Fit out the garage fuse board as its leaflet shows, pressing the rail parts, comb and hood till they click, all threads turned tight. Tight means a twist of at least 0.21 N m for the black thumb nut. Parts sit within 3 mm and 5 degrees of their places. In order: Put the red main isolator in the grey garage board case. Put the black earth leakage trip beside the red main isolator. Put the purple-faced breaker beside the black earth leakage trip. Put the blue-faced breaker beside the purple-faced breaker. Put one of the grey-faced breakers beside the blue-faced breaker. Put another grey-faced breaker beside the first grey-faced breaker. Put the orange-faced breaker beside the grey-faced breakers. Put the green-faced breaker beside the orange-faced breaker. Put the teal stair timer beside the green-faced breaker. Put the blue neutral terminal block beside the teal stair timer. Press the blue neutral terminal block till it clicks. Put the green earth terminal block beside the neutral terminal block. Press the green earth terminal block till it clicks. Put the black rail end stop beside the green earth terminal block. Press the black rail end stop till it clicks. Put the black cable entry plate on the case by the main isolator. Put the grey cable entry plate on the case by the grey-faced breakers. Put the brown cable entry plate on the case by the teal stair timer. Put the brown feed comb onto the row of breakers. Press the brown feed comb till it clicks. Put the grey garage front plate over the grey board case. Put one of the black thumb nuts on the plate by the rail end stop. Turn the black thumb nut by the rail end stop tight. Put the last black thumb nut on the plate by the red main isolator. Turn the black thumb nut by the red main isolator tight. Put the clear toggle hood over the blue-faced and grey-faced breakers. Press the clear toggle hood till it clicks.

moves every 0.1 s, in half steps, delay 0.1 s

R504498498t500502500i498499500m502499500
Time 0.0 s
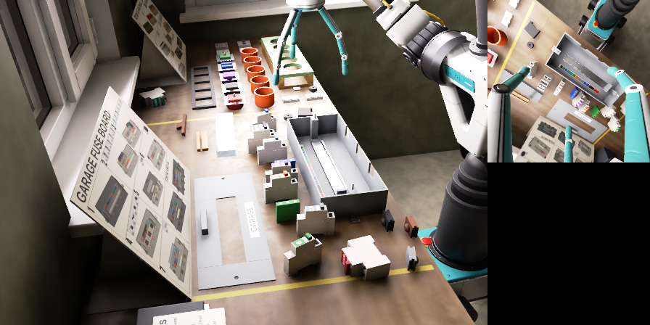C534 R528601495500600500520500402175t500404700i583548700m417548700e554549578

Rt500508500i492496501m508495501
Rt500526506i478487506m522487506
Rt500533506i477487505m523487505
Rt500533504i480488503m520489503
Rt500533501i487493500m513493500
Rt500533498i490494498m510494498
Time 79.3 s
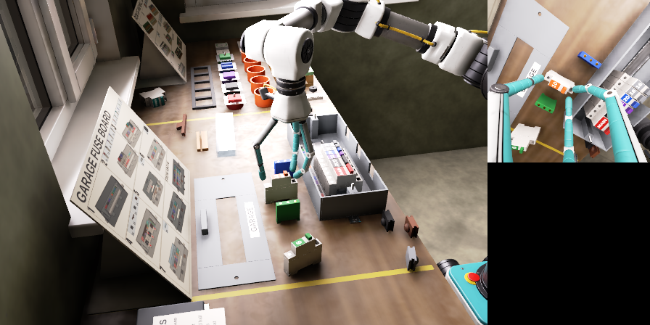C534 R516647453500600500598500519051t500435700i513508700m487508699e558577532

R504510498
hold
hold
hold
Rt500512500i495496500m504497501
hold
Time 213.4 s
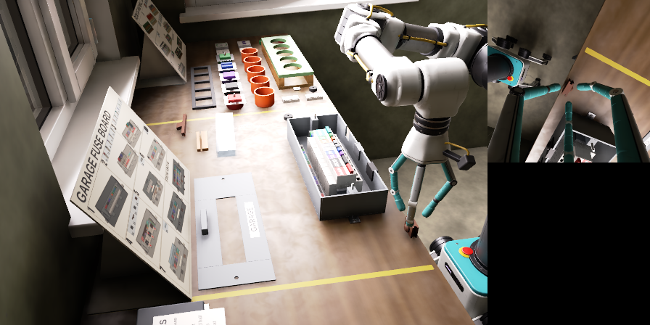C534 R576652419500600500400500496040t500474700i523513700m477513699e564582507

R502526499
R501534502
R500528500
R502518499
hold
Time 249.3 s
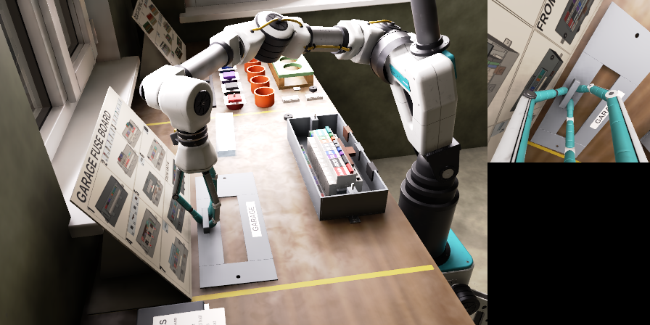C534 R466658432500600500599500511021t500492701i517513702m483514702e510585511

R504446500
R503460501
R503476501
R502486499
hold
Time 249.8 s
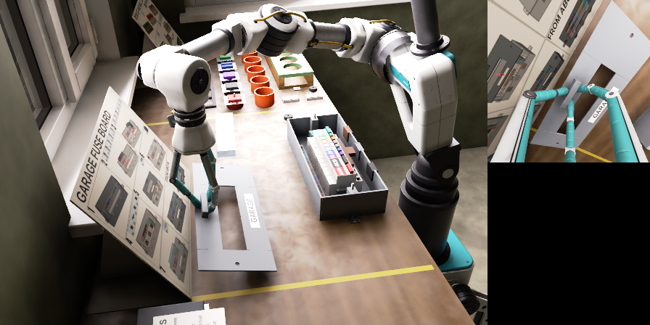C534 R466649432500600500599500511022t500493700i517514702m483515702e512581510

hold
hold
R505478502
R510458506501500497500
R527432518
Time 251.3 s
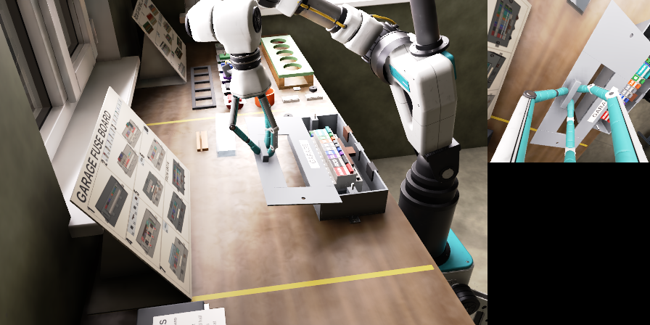C534 R505631459512599502599487510022t500493700i517514702m483515702e511560546

R602498569503500488500
R598500566503500488500e506492568
R591504560502500490500e504498560
R574514549503500492500e501504548
R554522534501500493500e496512533
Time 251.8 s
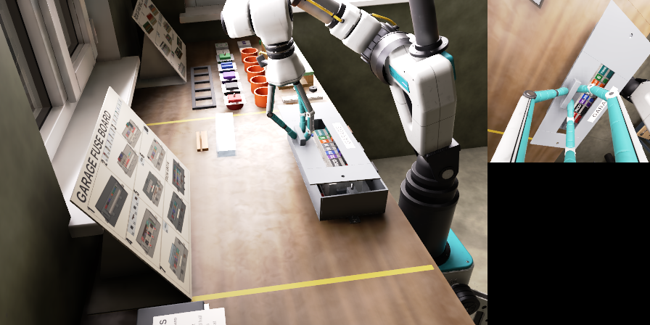C534 R524632473519598503598481510022t500493700i517514702m483515702e512558559

R532526520
R518524509
R508516503
R504508498
hold
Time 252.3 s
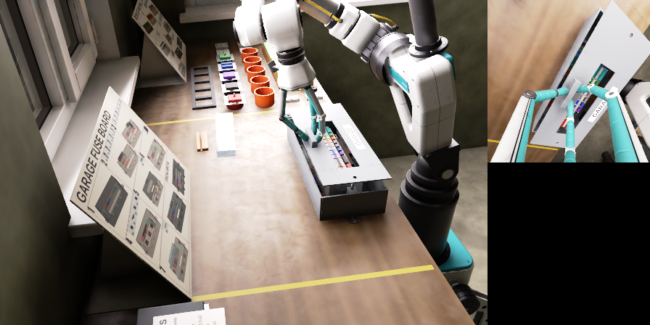C534 R530637477521598503597479510022t500493700i517514702m483515702e511560564

R504500498502500499500
hold
R502498499
hold
hold
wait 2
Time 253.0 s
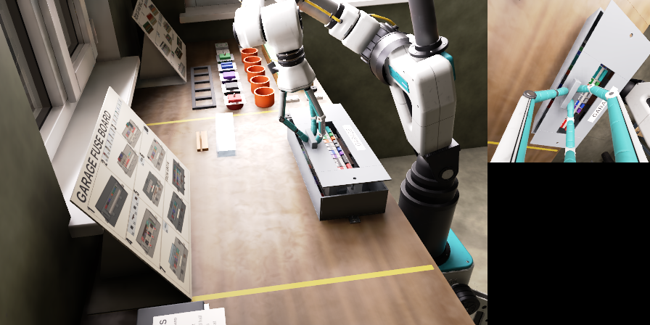C534 R530638477521598504597478510022t500493700i517514702m483515702e511560563

hold
R503496496
hold
R503498496
R501498497
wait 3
R499504498499500498500
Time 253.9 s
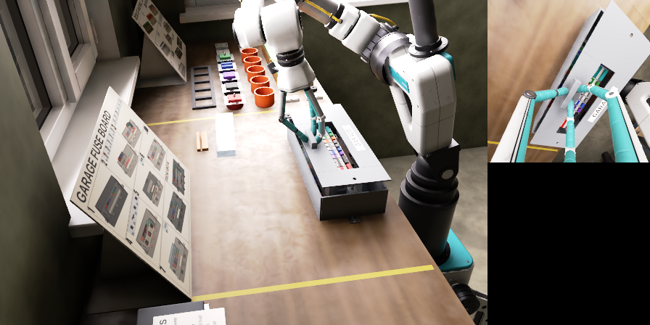C534 R530638477521598504597478510022t500493700i517514702m483515702e511560563

R497510499
R497514499
R499512498
R503510496
R504512498
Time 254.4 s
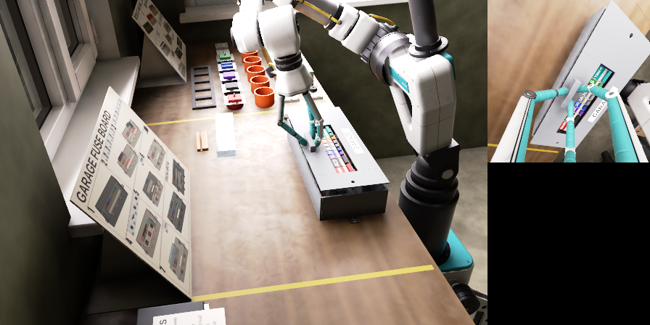C534 R529640477522597503597478510022t500493700i517514702m483515702e510562563

R504514498
R502516499
R502516499
R502514499
hold
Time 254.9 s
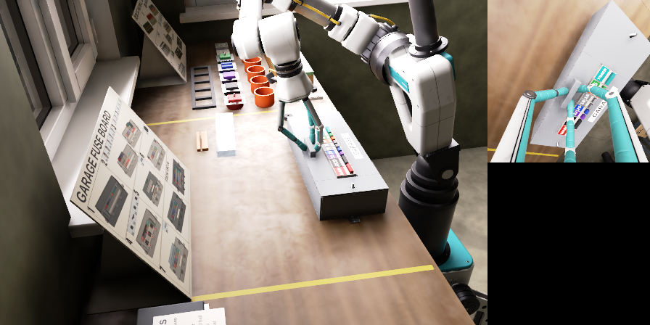C534 R529644477522597503597478510022t500493700i517514702m483515702e509564563

hold
Rt500493499i511506500m489506500
Rt500495498
Rt500495498i512507501m488507501
R503500496t500493498i512508500m488508500
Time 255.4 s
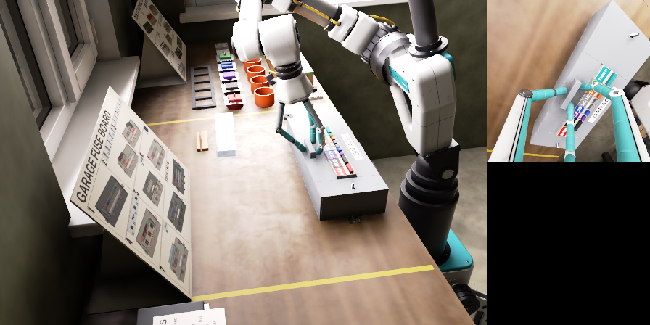C534 R529645477522597503597478510038t500489698i526519702m474520702e509564563

Rt500490501i507504500m493504500
Rt500489502i504501499m496501499
Rt500487504i500498499m500498499
Rt500486504
R502500499t500495502
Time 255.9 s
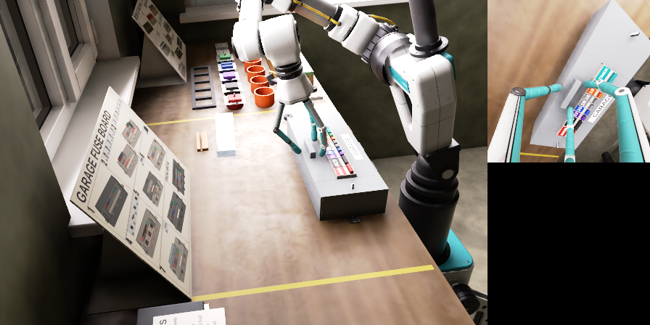C534 R529645477522597503597478510061t500472701i534523702m466523701e509564563

Rt500504500i501499499m498499499
Rt500507499i502499499m498498499
Ri502499499
Rt500503499m499499499
R502494499i501500499
R502476499
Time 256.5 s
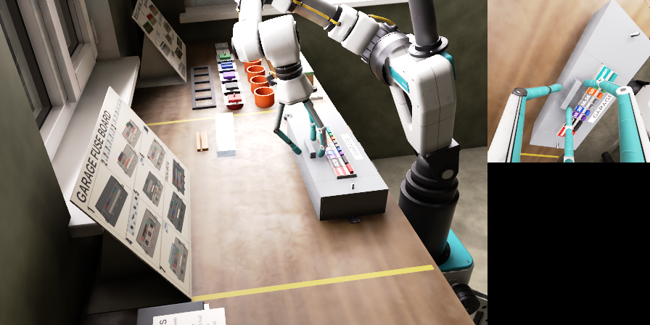C534 R529645477522597503597478510059t500477700i536521700m464521700e509564563

R502458499
R504450498
R504454498
R501470497
R501484497
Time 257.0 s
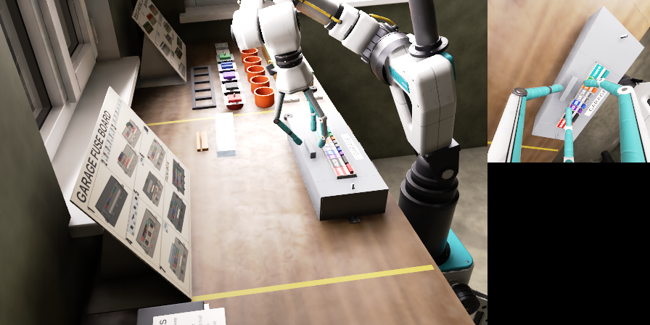C534 R529637477522597503597478510058t500478700i537522700m464521700e511561563

hold
hold
Rt500493500i490494500m511493500
Ri489493500
Ri490494500
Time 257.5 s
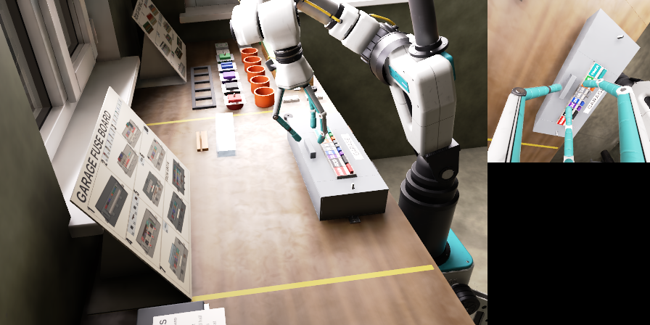C534 R529636477522597503597478510050t500472700i529517700m472516700e511561563

hold
hold
hold
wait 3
B496499500
B486498500
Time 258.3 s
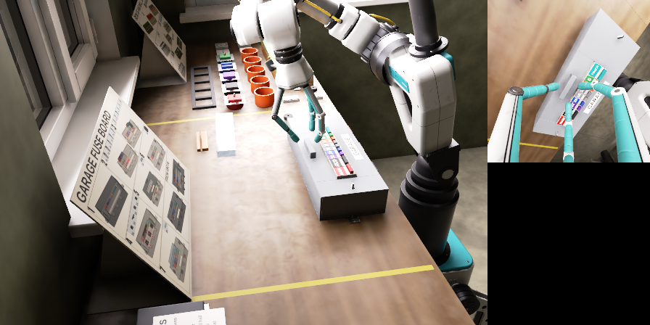C534 R529636477522597503597477510045t500471700i525515700m474514700e511561563

B473495500
B460492500
B449490500
B443490499
B441490499
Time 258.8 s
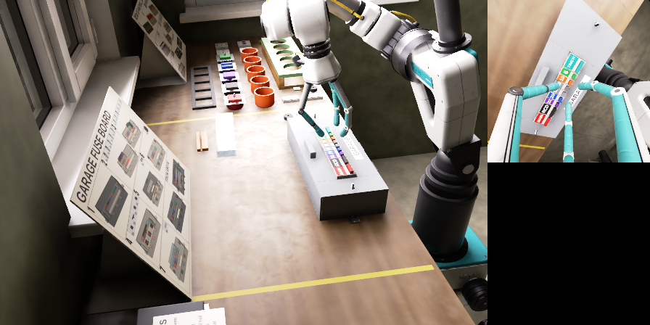C534 R551636484522597503597478510045t500471700i525515700m474514700e533560570

B443490500
B449491500
B459493500
B472495499
B486497500
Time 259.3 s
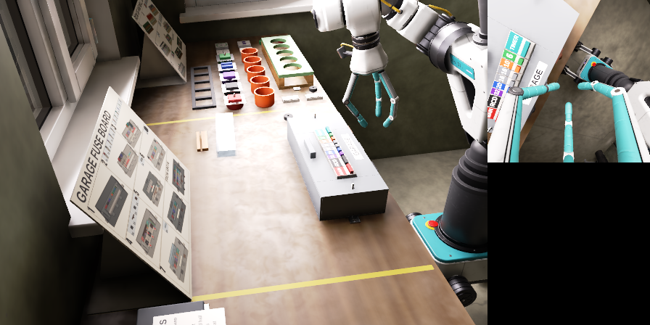C534 R576636491522598503597478510045t500471700i525515700m474514700e558561577

hold
hold
hold
hold
hold
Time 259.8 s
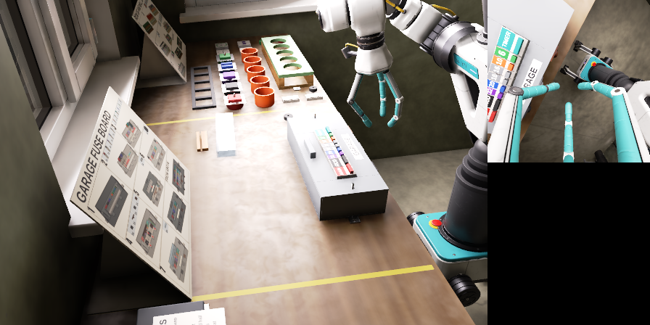C534 R576636491522597503597478510045t500471700i525515700m474514700e558561577

hold
hold
R487498515499494503500
R470500534497486504500
R446502564494476505500
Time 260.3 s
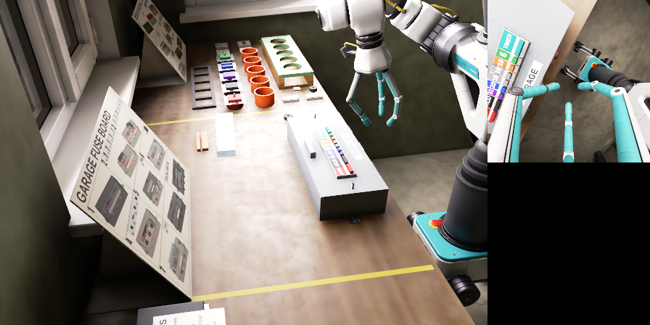C534 R575636492521598503597478512045t500471700i525515700m474514700e558561578

R430502585493468508500
R420502596492464511500
R417502600494462510500e510536595
R414504599494462512500e516534592
R414504599494460512500e520534588
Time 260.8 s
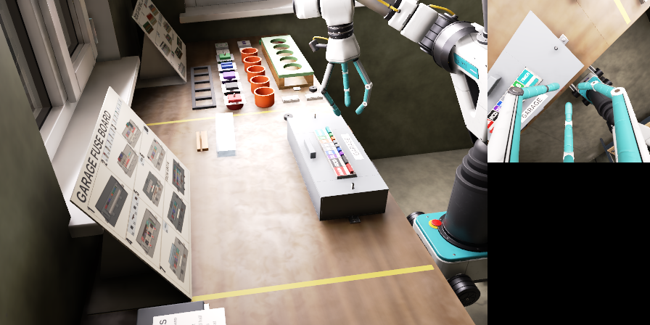C534 R555637514514599501591487540045t500471700i525515700m474514700e560569601

R414504599494460512500e522536583
R414504599496460511500e522536578
R414506599497462512500e525536570
R418512597499462512500e527538565
R422532591499464512500e521540557
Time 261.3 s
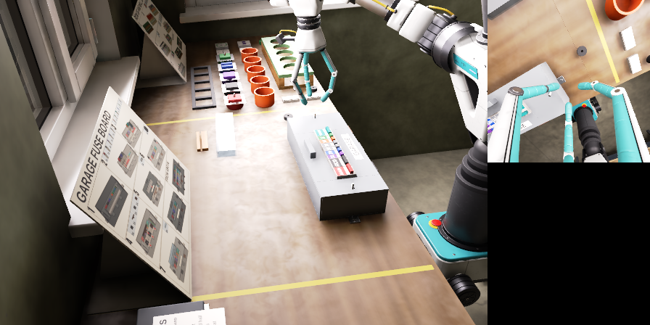C534 R537638534506600500577495563045t500471700i525515700m474514700e564575615

R430552580500466509500
R449562560500476509500
R467566538501484506500
R485554519
R495540504
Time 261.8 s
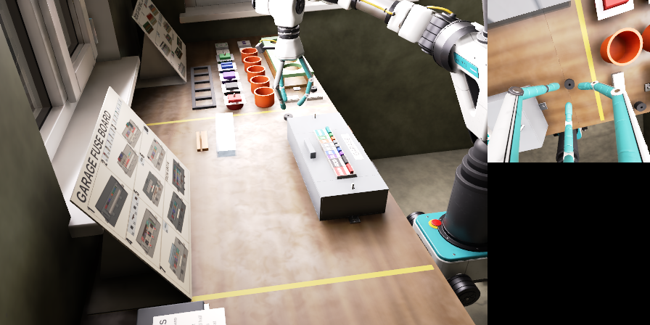C534 R523652549500600500563500578045t500471700i525515700m474514700e567585626

R500522500
R502510499
hold
hold
R503498496
hold
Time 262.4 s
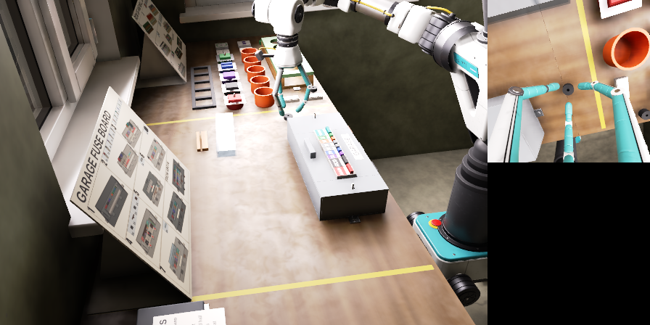C534 R523655550500600500563500578045t500471700i525515700m474514700e567586626

hold
R503510496498498501500
R505524496
R505530497
R504528498
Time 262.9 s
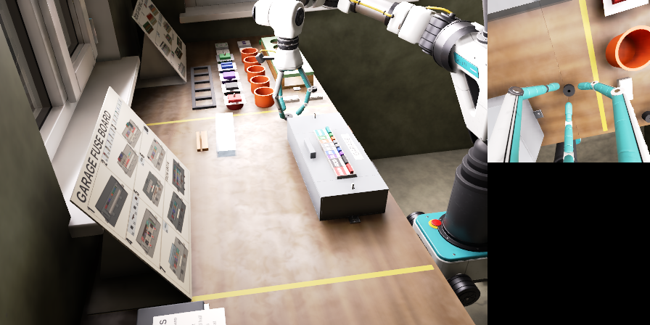C534 R523658549500600500562500578045t500471700i525515700m474514700e567587627

R504516498
hold
hold
hold
Rt500513500i490494500m510494500
Rt500514500i488493500m512493500
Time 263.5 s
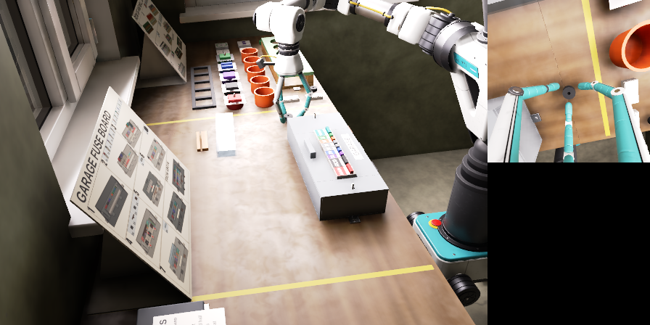C534 R524661549500600500562501578045t500471700i525515700m474514700e567589627

hold
hold
Rt500504499i494496499m506498499
Rt500506498i491494497m508497498
Rt500507497i489493496m511496497
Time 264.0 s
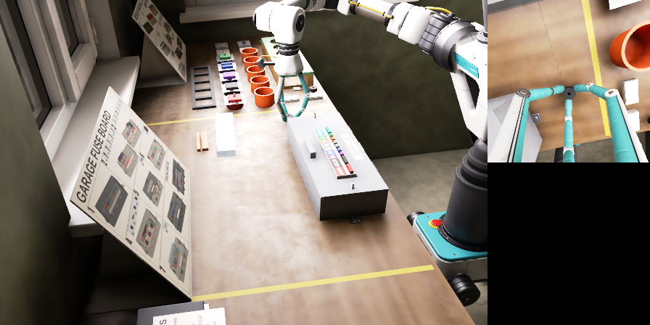C534 R524661549500600500562501578023t500483700i516510700m484509700e567589627

Rt500508497i487492495m512495496
Rt500509497i485490494m514493496
Ri483489493m515492495
hold
hold
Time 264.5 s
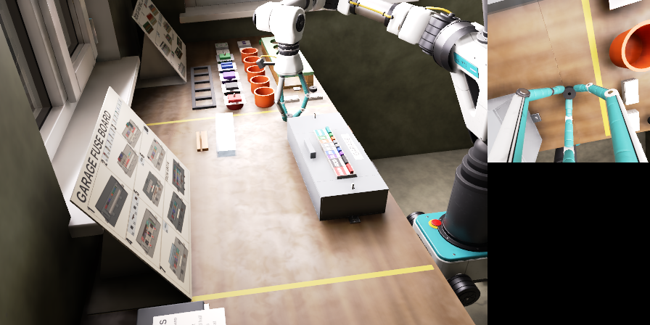C534 R524661549500600500562501578021t500484699i516508700m485509700e567589627

R501476497500496500500
R502452495500490500500
R505424487500466500500e501468488
R510410480500442500500
R514416473500420500500
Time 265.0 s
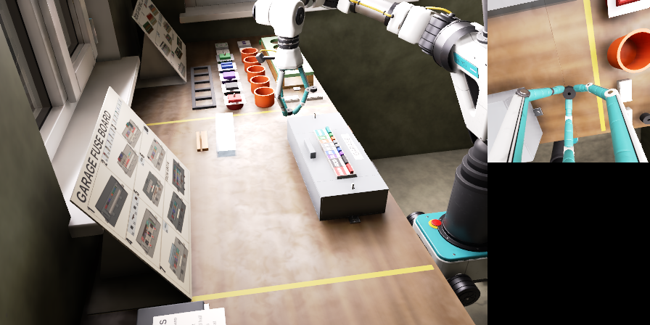C534 R524655548500600499556501583021t500484699i516508700m485508700e567587626

R516432468500410500500
R516452468501406502500
R515462466501404502500
R516470468500404500500e485498478
R513474467500404500500e486500480
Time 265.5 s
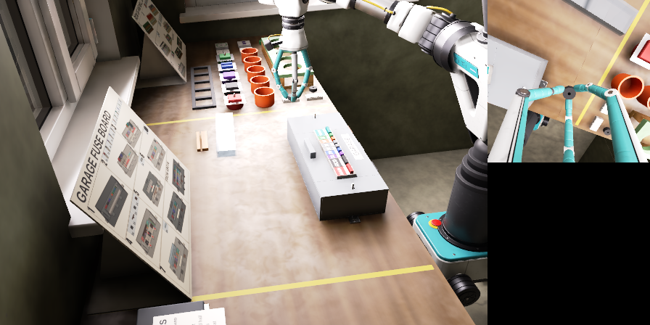C534 R527640541499600500485500599021t500484699i516508700m485508700e564582620

R514480469500404500500e485500478
R516482468500404500500e486502480
R516486468500404500500
R515488466500404500500
R515488466500404500500
